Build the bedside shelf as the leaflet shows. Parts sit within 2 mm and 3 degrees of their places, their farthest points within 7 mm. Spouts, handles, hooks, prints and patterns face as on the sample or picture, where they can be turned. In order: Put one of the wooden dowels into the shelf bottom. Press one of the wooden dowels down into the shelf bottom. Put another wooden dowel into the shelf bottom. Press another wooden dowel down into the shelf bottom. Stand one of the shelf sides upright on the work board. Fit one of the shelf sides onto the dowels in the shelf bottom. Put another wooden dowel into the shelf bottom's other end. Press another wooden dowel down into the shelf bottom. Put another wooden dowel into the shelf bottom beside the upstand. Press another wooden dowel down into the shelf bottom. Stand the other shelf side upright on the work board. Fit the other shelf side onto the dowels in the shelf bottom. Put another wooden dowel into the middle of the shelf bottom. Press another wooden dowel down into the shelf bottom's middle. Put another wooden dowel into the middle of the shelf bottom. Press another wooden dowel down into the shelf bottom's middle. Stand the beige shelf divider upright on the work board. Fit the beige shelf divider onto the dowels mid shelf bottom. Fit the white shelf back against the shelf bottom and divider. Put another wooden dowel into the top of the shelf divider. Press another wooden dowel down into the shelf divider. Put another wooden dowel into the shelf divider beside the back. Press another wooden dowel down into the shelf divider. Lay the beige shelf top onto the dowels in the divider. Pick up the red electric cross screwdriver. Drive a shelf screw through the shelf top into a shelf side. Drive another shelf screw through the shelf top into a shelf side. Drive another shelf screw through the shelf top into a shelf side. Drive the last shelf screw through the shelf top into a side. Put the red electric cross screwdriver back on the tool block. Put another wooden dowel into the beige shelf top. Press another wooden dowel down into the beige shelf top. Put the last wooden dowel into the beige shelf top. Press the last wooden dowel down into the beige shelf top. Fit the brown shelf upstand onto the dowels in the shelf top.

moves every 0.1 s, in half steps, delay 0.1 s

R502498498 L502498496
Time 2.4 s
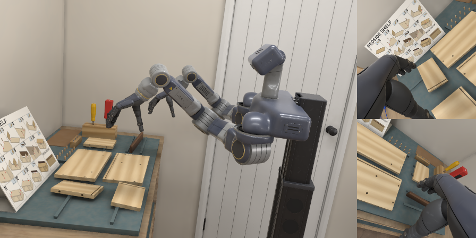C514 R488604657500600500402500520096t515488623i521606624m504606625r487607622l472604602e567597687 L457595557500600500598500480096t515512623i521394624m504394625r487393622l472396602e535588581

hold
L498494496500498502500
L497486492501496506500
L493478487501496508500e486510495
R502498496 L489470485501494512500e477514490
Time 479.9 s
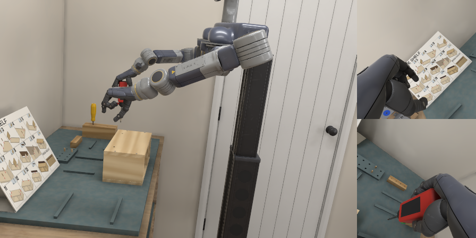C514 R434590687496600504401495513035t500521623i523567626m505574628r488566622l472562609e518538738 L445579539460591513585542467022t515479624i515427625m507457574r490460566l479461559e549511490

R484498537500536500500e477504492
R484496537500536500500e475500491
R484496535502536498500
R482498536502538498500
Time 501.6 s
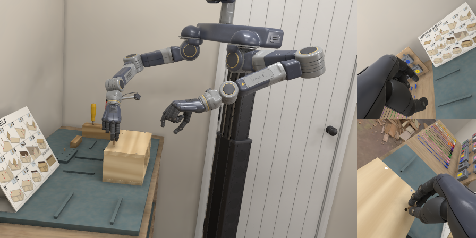C514 R441622601500600500512500401000t515541625i524555625m506556625r490540564l479539558e445552701 L498586538458591494590542514022t515479624i515427625m507457574r490460566l479461559e613518546

R500508504
R500514504502500498500
R502516504
R502512502
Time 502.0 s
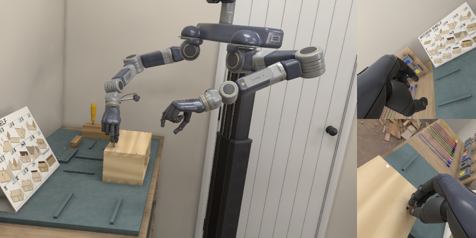C514 R441624601501600502512502401000t515541625i524555625m506556625r490540564l479539558e446553701 L498586538458591494590542514022t515479624i515427625m507457574r490460566l479461559e613518546

R502508502
hold
hold
R500502502
hold
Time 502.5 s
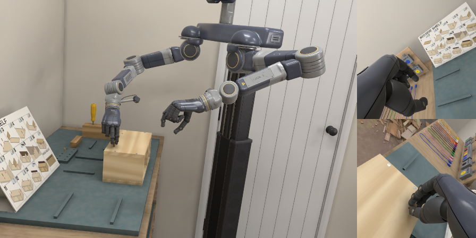C514 R441625601501600502512501401000t515541625i524554625m506555625r490540564l479539558e446554700 L498586538458591494590542514022t515479624i515427625m507457574r490460566l479461559e613518546

Rr500500499l500500499
Rt500499499i500501500m500502500r500501500l500500499
Rt500493499i500506500m500506500r500500501l500500501
Rt500489500i501509500m500509501r500500502
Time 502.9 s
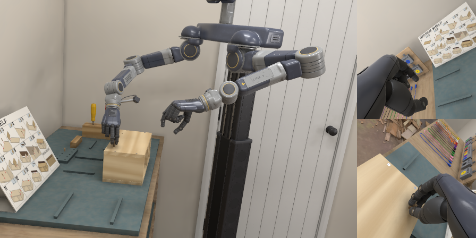C514 R441626601501600502512501401000t515541625i524555625m506556625r490541564l479539557e446554700 L498586538458591494590542514022t515479624i515427625m507457574r490460566l479461559e613518546

Rt500490500i500509500r500500502l500500502
hold
Ri499502500r500500501
hold
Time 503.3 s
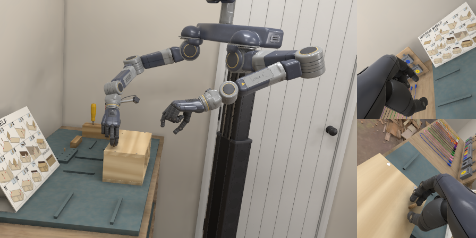C514 R441626601501600502512501401019t515530624i524565625m506564626r490541566l478539559e446554700 L498586538458591494590542514022t515479624i515427625m507457574r490460566l479461559e613518546

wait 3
R502496504
R502494504
R502486502
R500476504
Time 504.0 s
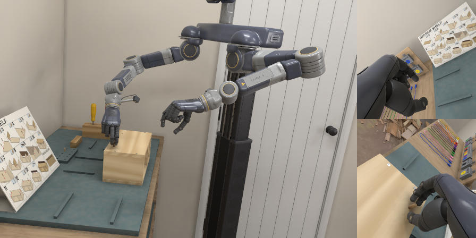C514 R441625602501600502512502401019t515530624i523565625m506564626r490540566l478539559e446554700 L498586538458591494590542514022t515479624i515427625m507457574r490460566l479461559e613518546

R495476510
R492480515498500502500
R492488517
R492496515498500502500e499496510
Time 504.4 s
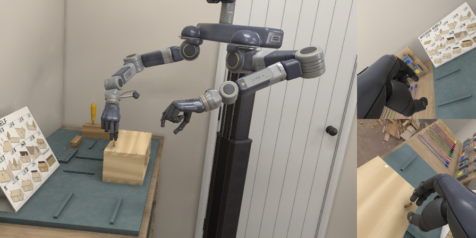C514 R439620603500600501512501401019t515530624i523565625m506564626r490540566l478539559e446552703 L498586538458591494590542514022t515479624i515427625m507457574r490460566l479461559e613518546

R495500510
hold
hold
hold
hold
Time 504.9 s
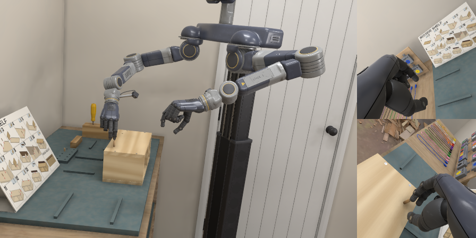C514 R438620604500600500512500401019t515530624i523565625m506564626r490540566l478539559e445551704 L498586538458591494590542514022t515479624i515427625m507457574r490460566l479461559e613518546

R504500504
R504508504
R504520502
R504524500
R504528502
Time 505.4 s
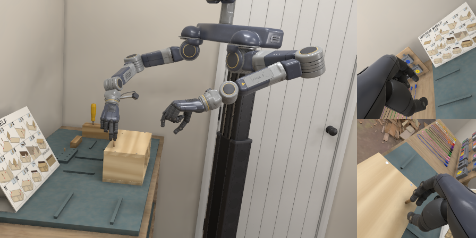C514 R439622604500600500512500401019t515530624i523563625m506564626r490540566l478539559e446553704 L498586538458591494590542514022t515479624i515427625m507457574r490460566l479461559e613518546

R503526506i501502501
R501522508i501504502 L500500502
R501522508i502505502
R503524508i502506503
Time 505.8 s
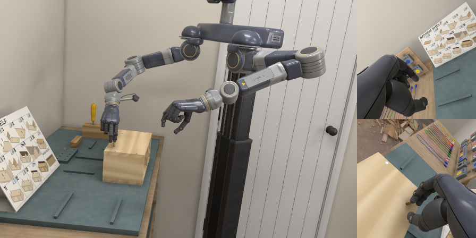C514 R439624603500600498512498401017t515530624i523560624m506564626r490540566l478539559e447554704 L498586538458591494590542514022t515479624i515427625m507457574r490460566l479461559e613518546

R503526510i502507503
Ri502509503
R503528510i502510504
Ri502511504
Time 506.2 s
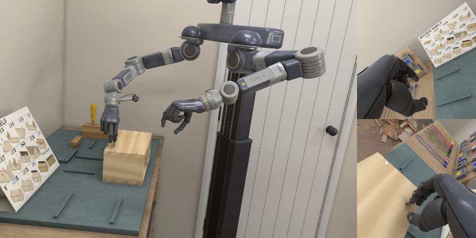C514 R439624603500600498512498401017t515530624i523560624m506564626r490540566l478539559e447555704 L498586538458591494590542514022t515479624i515427625m507457574r490460566l479461559e613518546

Ri502512504
Ri502514504
R503530510i502515504
Ri503516504
R498502502500500500500i503516503
R502512504504500500500i503517503
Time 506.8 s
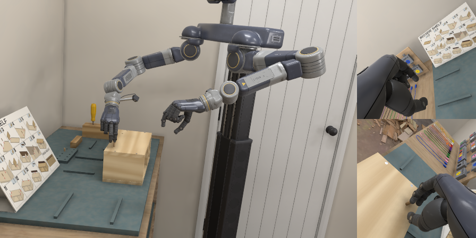C514 R439624603500600497512497401017t515530624i523560625m506564626r490540566l478539559e447555704 L498586539458591494590542514022t515479624i515427625m507457574r490460566l479461559e613518546

R503522506506498501500i502511501
R503504508i499494499
R501480510502502500500i498489498
R488470517502508500500
